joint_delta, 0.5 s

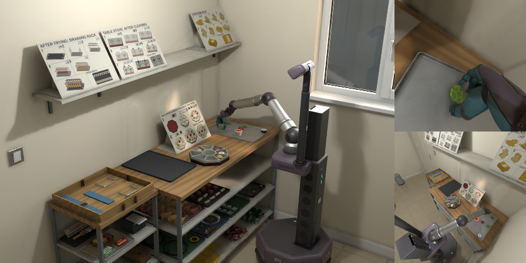R joints 27 59 19 54 -19 32 2, 766 -205 18, 0 0 -100, 98 -20 0, 34, tips 15 13 124, 15 81 125, 7 43 74, -10 40 65, -21 38 59. Torso joints 608. Base. Camera -1119 2803 1406, 53 -76 -37, -82 -57 0

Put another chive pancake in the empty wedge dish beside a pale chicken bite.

R500500500500500500500492t500506500i500493500m500500500l500500500 B500500500
